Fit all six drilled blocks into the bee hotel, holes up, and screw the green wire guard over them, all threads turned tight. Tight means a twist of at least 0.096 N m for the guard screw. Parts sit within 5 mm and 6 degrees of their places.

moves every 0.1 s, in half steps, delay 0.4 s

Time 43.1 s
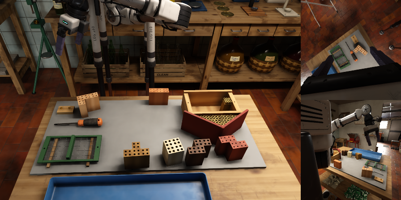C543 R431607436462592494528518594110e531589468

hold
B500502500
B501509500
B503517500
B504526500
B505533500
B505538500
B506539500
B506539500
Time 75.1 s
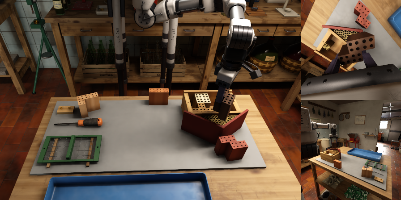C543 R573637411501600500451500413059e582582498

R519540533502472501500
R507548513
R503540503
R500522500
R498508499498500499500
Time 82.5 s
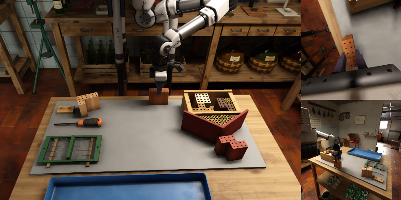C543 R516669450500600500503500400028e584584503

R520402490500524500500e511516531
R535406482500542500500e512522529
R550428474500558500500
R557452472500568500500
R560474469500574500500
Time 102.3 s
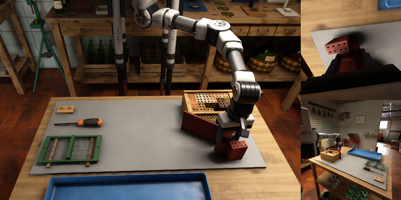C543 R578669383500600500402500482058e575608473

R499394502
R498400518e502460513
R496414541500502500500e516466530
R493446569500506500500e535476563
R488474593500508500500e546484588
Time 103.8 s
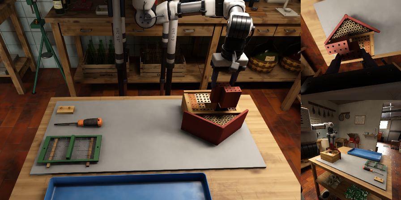C543 R573634421501600499400501493058e588591509

hold
hold
R498506499500502500500
R498512499
R498520499
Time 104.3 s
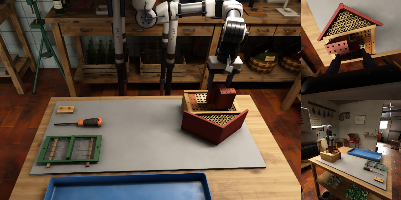C543 R572641426500600500400500494058e589595513

R500524500
R500528500
R500530500
R499542502
R499556502
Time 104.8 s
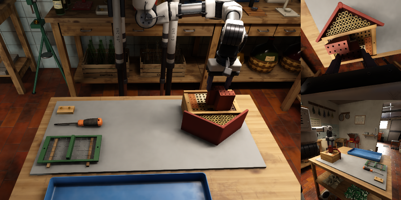C543 R572644425500600500400500495058e589596513

R500562500
R500558500
R498546499
R497532501
R500516500
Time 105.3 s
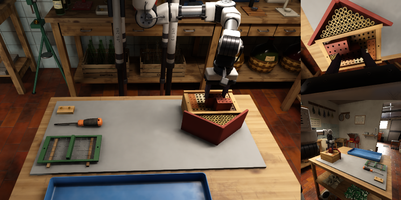C543 R572655426500600500400500495058e590601514

hold
R500498500
hold
hold
hold
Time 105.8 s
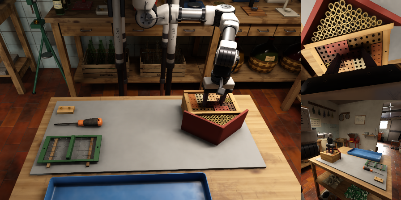C543 R572664425500600500400500495058e590606514

R500500500500500500510
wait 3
R500490500
R502474501
R487462496498500499500
R461456490494500500500
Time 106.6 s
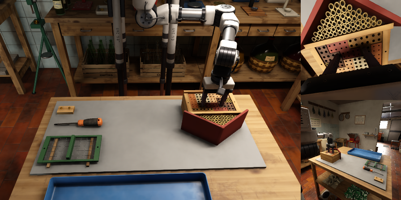C543 R572664425500600500400500495068e590606514

R429466480489500501496
R406484472485500500500e496506472
R393500468484500499494e496512465
R388506469481500500500
R388504469481500500500
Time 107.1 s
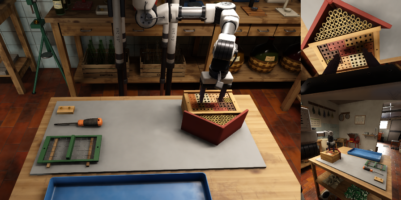C543 R567657424500600497400500495068e590603513

R388504469481502500500
R388504469482502498495
R390504469482500498500
R390504469481500500500
R390504469481500500500
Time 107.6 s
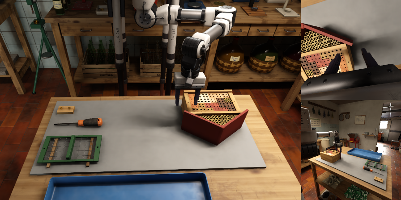C543 R540656416501598482400500495062e588604504

R388504469481500500496
R388502469482500498500
R388502469481500500500
R390502469481500500500
R390504469483502501495
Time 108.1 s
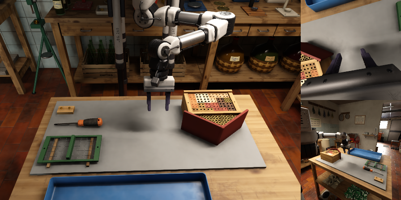C543 R511658408502594466400500495053e582603486

R390504469484502499500
R389502471482500498500
R389502471482500498500
R390502469481500500496
R390504469481500500500
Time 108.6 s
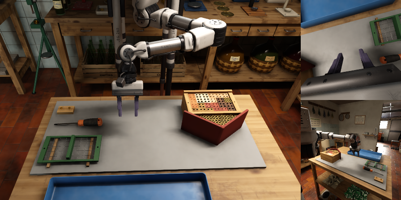C543 R483658400502588452400500496048e568603464

R388502471481500500500
R388502471482502498500
R395510473482502498496
R407522475484500499500
R432532483487500500500
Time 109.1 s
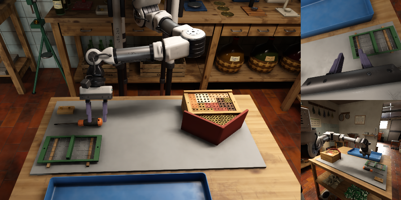C543 R455659393503579439400500495044e544605445

R463536490
R489532496
hold
hold
hold
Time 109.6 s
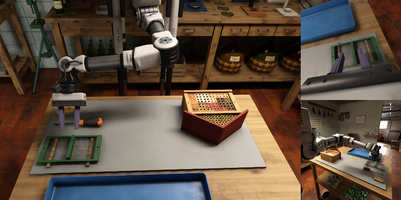C543 R432664387503570429400500495040e520609436

R502508494500500500497
R502520486500500500492
R503534476
R503542470
R505544472500498500500
R502540480
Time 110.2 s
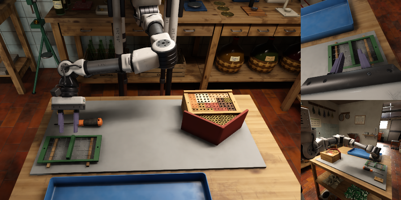C543 R432667386503570429400500496040e518611435

R500532485
R501526490
R500514494
hold
hold
